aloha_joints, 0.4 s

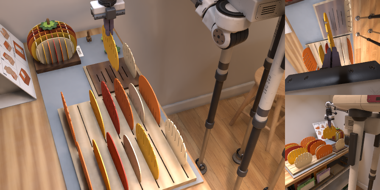R joints 77 109 -70 105 -66 103 -56, 656 -149 306, 1 0 -100, -100 -1 -1, 2. Torso joints 682. Base. Camera 926 901 1016, -26 -68 -69, -94 35 1
[1.337, 1.907, -1.220, 1.831, -1.153, 1.797, -0.980, 0.02, 0.682, 0.000, 0.000, 0.000]

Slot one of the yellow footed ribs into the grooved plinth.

[1.590, 1.834, -1.247, 2.002, -1.197, 1.742, -1.095, 0.00, 0.681, 0.000, 0.000, 0.000]
